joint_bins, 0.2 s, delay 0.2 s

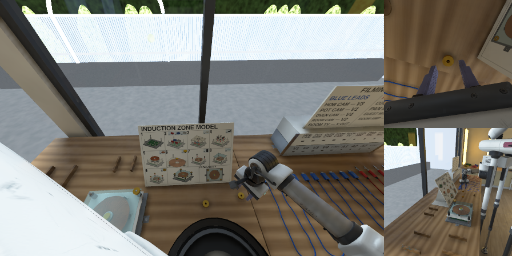R joints 83 88 -97 140 -96 88 -91, 538 -69 54, -1 0 -100, 52 85 -1, 44. Torso joints 675. Base. Camera 245 36 632, 66 32 -68, 44 -90 0

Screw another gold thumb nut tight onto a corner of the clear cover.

128 126 122 126 123 125 127 10 128 128 128 128
